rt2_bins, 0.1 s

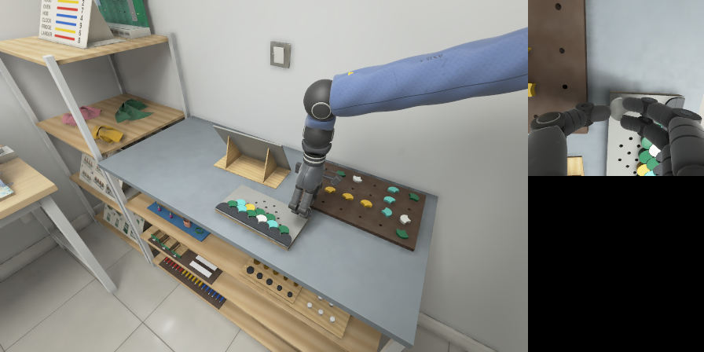R 715 -51 53, -4 2 -100, -89 44 4, 14, tips 0 -19 158, 15 18 160, -15 18 160. Camera 142 7 629, 78 10 -62, 13 -99 0

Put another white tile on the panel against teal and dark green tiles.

0 120 142 128 128 128 128 255 128 128 128 128 128 128 128 128 128
